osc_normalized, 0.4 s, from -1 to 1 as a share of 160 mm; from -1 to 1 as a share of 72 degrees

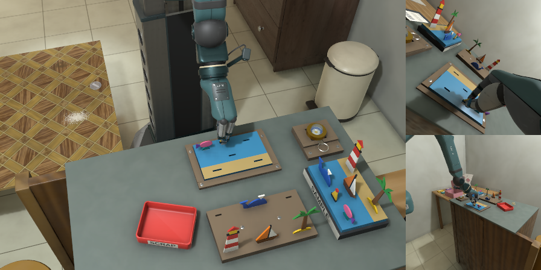R 552 -84 973, 8 -4 -100, 98 -16 8, 0, tips 15 41 125, 16 55 126, 6 44 68. Base. Camera 1121 -341 1717, -60 22 -77, 34 94 0

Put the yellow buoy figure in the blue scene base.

[0.003, 0.006, -0.040, -0.004, -0.006, -0.001, 1.00, 0.000, 0.000, 0.000, 0.000, 0.000, 0.000, 0.000, 0.000, 0.000, 0.000, 0.000, 0.000]
